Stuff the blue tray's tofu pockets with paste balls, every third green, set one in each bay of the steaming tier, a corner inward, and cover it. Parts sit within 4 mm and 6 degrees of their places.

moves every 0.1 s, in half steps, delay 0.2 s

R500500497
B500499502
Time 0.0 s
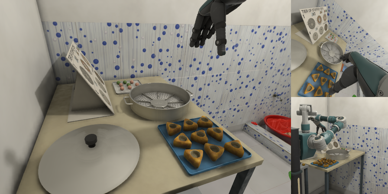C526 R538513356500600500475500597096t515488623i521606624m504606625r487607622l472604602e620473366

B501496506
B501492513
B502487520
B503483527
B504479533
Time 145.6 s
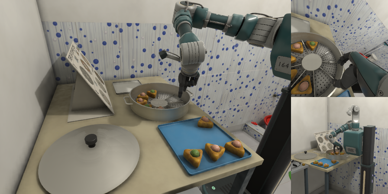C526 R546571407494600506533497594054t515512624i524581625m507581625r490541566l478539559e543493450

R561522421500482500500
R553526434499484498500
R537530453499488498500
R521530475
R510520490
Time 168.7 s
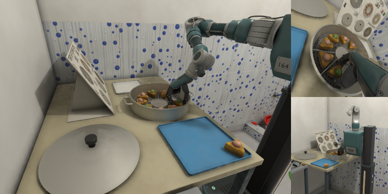C526 R542588422509600498402510520041t515517625i524573626m506573625r490541561l479540555e571509496

R502498499t500498500i500503500m500503500
R502488499t500498500i500503500m500503500
R503474498t500495500i500507500m500506500r500500501l500500501
R504458495501500502500t500496500r500500502l500500502
R503444488t500498500r500499503
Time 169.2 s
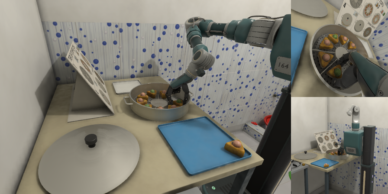C526 R542586422509600498402510520048t515514625i524578626m506578625r490541561l479540555e572509497

R505436466504500502500i500501500r500499503l500500502
R508436443507500502500r500500502
R510446419508500501500r500500502l500500501
R514458403508500501500l500500501
R519470397508502504500
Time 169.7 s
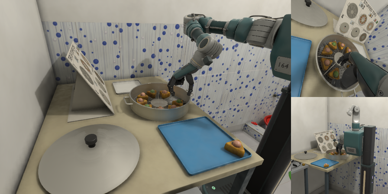C526 R543571412508600502402507520054t515512625i524582626m506581625r490540565l478540558e561503487

R525480398508502504500
R532490398508500501500l501499501
R536496400510500503500e453480354
R541502401508500504500e468486350
R549506405508502504500e481498355
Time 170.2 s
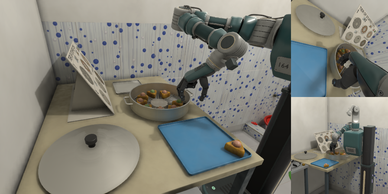C526 R549567385505599509402503521054t515512625i524582626m506581625r490540566l479539559e543497449

R557512409508502501500
R561514411508500501500
R565520416507500502500
R567526422507500502500
R562530432507500502500
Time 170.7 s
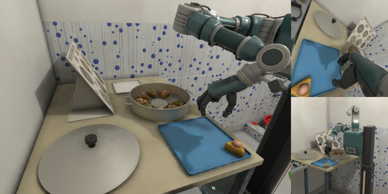C526 R564570362503599517403499523054t515512625i524582626m506581625r490540566l479539559e542500412

R552532445504500502500
R536534464503500500500
R520532480501500502500e510538473
R507520492e506534491
R503506498
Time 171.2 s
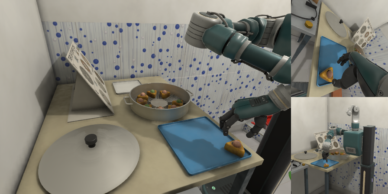C526 R575579349501598521403496523054t515512625i524582626m506581625r490540566l479539559e548508392

hold
hold
R502504503486498495500t500497500i500503500m500503500e490486520
R499508506474498492500e482476540
R499508508469498488500m500503500e479480552
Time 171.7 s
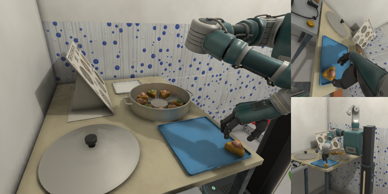C526 R575580349502598518403498522055t515512625i524582626m506582625r490540566l479539559e547509394

R500508507470498490500e480498554
R504504505481498494500
hold
hold
hold
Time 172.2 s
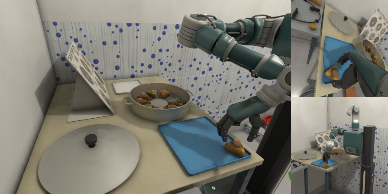C526 R575581350509600498402509520060t514509625i524584626m506584625r490540566l479539559e543507403

R502520499
R502536499499500498500
R502538499
R502528499
R502516499
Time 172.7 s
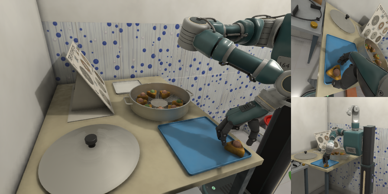C526 R575587349510599498403510520060t514509625i524584626m506584625r490540566l479539559e543511403

hold
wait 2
Rt501505500i500495500m500494500
Rt501511500i500490500m500489500
Rt500512500i500489500m500488500
Rt500502500i500497500m500499500
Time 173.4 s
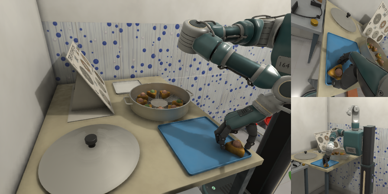C526 R575589349510599497403510520055t515511625i524582626m506582625r490540566l479539559e544512403

Rt500502499i499500499m500500499r500500499l500500499
Rr500500497l500500498
R503492500t501505499i499498499m500497499l500500497
R503480500i500497500r500500497
R495466506500498500500t500504500r500501498l500501498
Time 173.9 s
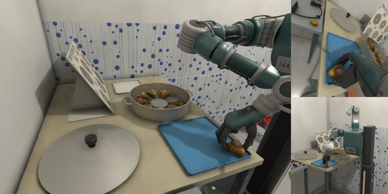C526 R575589349510599497403510520046t515516624i524578625m506577625r490540564l479539558e544512403

R484454519500494500500
R470450537500490500500r500501498l500501499
R454452556500486500500
R442456570500482500500
R436462579500480500500
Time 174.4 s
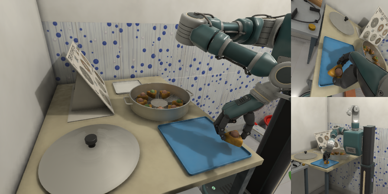C526 R570579355510599498402510515044t515517624i524576625m506576625r490541561l478540555e541502416

R438468585502478499500
R440474588503478500500
R445478592501478502500
R451484595500478500500
R459488599500478500500
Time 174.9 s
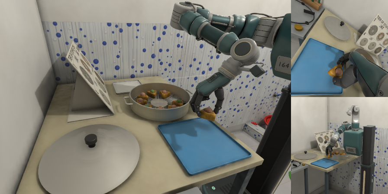C526 R553570377510600501401510496044t515517624i524576625m506576625r490541560l478540555e544494455

R465492602500478500500
R472498604500476500500
R479504607498476501500
R484510608500478503500
R489518607501478502500
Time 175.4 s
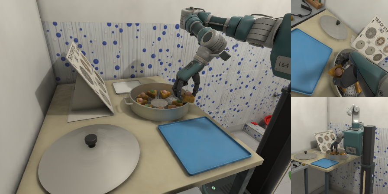C526 R543568404510599502404510475044t515517624i524576625m506576625r490541560l478540555e570502495

R493528602500480500500
R497538594500482500500
R498544576501484502500
R499548553501488502500
R501546532500492500500
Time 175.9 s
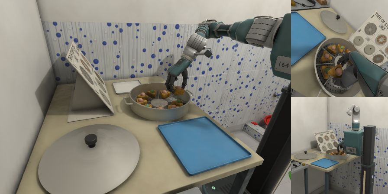C526 R540576431509600503410509458043t515517624i524576625m506576625r490541560l478540555e601514511

R501538514500494500500
R502524503
R502510499
hold
hold
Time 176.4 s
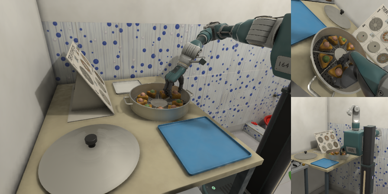C526 R540585437508600504412509453043t515518624i524576625m506576625r490541560l478540555e604514512

hold
R502508499501502502500
R502516499
R502518499501502502500
R500512500
R500506500
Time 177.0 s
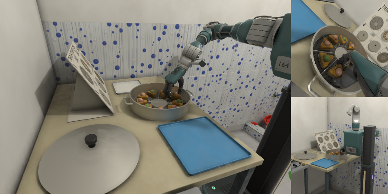C526 R540587437508600504412509454043t515518624i524576625m506576625r490541560l478540555e603514512

R502502499
hold
hold
R503500498m500498500
R504502499t500501500i500499500m500499500
Rt500499500i500501500m500501500
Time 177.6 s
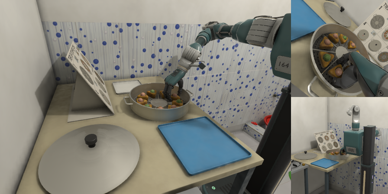C526 R539589438507600505412509454043t515518624i524576625m506575625r490541560l478540555e603514512

R502498499t500498500i500502500m500502500
R502486499t500498500i500503500m500503500
R502472499t500497500i500503500m500503500
R503452498t500496500i500504500m500503500r500500501l500500501
R503436498t500497500m500503500r500500502l500500502
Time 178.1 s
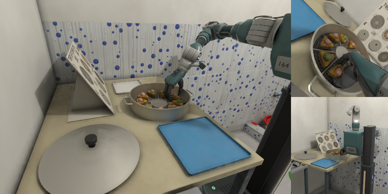C526 R540587438507600505412509454047t515516624i524578625m506578625r490541560l478540555e604514512

R502422499
R502416499r500500502l500500502
R502428496r500500502
R502448496
R502472499r500500502l500499501
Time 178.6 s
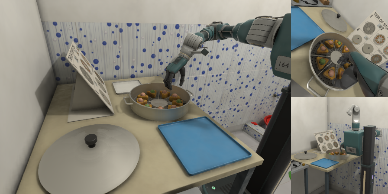C526 R540569438507600505412508454054t515513624i524582625m506581625r490541563l478540557e608514513

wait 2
Rr500499501l501500501
Rl501500501
hold
R497492492
R488480484
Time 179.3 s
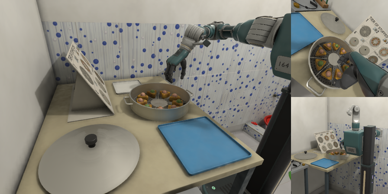C526 R540564438507600505412509454054t515512624i524582625m506581625r490540566l479539559e608514513

R472474466
R454478444
R439482426500502500500
R430488415500502503500
R428492411498502504500
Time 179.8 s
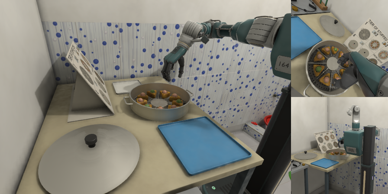C526 R532560429508600505412509454054t515512624i524582625m506581625r490540566l479539560e591509508

R429496413498502504500e403468435
R429498413498504504500e409466425
R429500413
R429502413500504503500
R428504414498504504500
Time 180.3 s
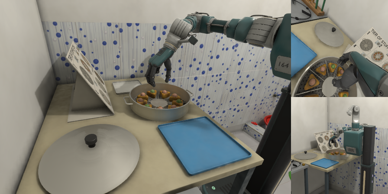C526 R513559406506600503410507456054t515512624i524582625m506581625r490540566l479539560e564501489

R428506414
R428506414498502504500
R428506411499502506500
R429510413499502506500
R428512414498502504500e463508401
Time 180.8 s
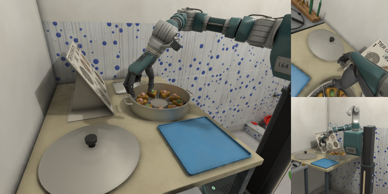C526 R493560383505600502409505458054t515512624i524582625m506581625r490540566l479539560e548499465

R428514414498504504500e469512396
R429516416499504506500e474520390
R429518416499502506500e482526384
R432522421498502504500
R438526429498502504500
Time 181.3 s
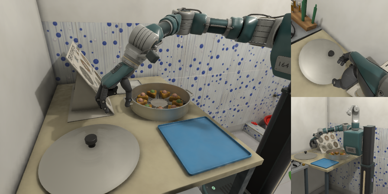C526 R474564360502600501408503460054t515512624i524582625m506581625r490540566l479539560e540503436

R452528444
R470530465
R485524486
R494512499500502503500
hold
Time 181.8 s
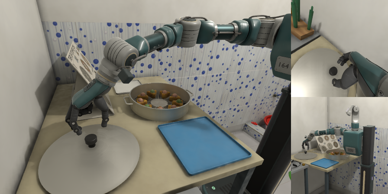C526 R461571344501600500408501461054t515512624i524582625m506581625r490540566l479539560e541511414

hold
hold
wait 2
R506498501
hold
hold
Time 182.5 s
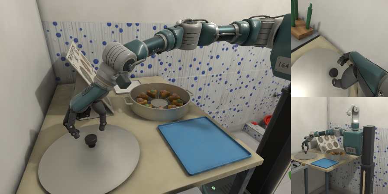C526 R460572345500600500408500462054t515512624i524582625m506581625r490540566l479539560e541511414

hold
R506518501
R507534500
R506538501
R504528499
